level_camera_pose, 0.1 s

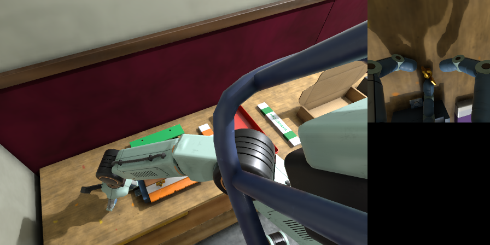R -256 779 323, -23 97 13, 20 -8 98, 37, tips 0 -29 132, 24 13 132, -20 11 131. Base. Camera 783, -2 77 63, 100 3 0
R436695331477597513520492598037t500500500i500500500m500500500 B500500500

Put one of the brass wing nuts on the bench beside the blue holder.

R437694331481598510520494598047t500501500m485509502
